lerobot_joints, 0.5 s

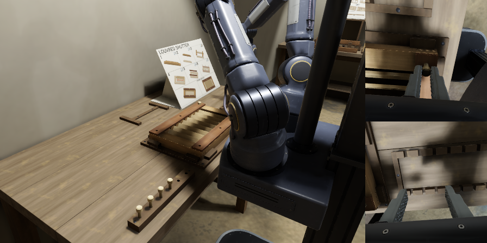R joints -21 11 -53 119 -12 44 -23, 325 -379 963, 0 0 -100, 0 -100 0, 60. L joints -46 64 26 89 -40 57 2, 261 -212 907, 0 2 -100, -100 0 0, 13. Torso joints 540. Base. Camera -97 773 1338, 48 -76 -44, -84 -55 2
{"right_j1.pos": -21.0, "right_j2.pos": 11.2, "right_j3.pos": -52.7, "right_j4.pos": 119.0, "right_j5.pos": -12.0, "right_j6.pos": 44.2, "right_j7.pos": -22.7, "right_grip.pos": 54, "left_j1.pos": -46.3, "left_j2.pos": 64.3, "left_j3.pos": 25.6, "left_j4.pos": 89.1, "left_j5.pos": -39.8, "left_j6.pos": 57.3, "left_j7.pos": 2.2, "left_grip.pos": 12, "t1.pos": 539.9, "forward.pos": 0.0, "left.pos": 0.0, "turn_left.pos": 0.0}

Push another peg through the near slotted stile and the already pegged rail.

{"right_j1.pos": -21.0, "right_j2.pos": 11.2, "right_j3.pos": -52.7, "right_j4.pos": 119.1, "right_j5.pos": -12.0, "right_j6.pos": 44.2, "right_j7.pos": -22.7, "right_grip.pos": 54, "left_j1.pos": -46.5, "left_j2.pos": 65.7, "left_j3.pos": 24.8, "left_j4.pos": 89.4, "left_j5.pos": -40.6, "left_j6.pos": 55.6, "left_j7.pos": 2.7, "left_grip.pos": 0, "t1.pos": 539.9, "forward.pos": 0.0, "left.pos": 0.1, "turn_left.pos": 0.0}
